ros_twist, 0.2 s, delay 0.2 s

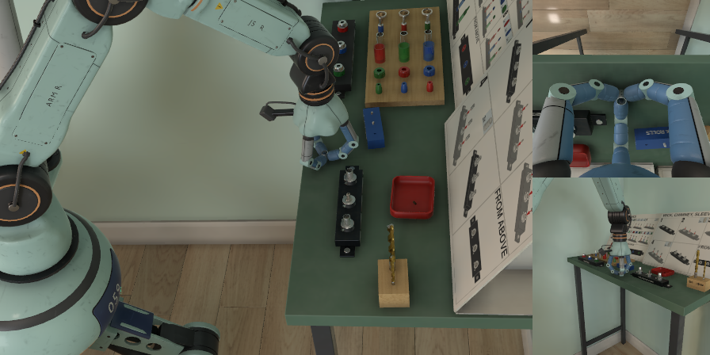R 436 193 0, 0 0 -100, 53 85 1, 7, tips 0 -12 132, 11 6 132, -9 5 132. Camera 552 -797 958, -16 70 -70, 99 8 -15

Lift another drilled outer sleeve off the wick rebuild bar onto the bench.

twist: {linear: {x: 0.000, y: 0.000, z: 0.000}, angular: {x: 0.00, y: 0.00, z: 0.00}}
gripper: {position: 0.018}
thumb: {thumb_x: 0.000, thumb_y: 0.000, thumb_z: 0.000}
index: {index_x: 0.000, index_y: 0.000, index_z: 0.000}
middle: {middle_x: -0.006, middle_y: 0.003, middle_z: -0.001}
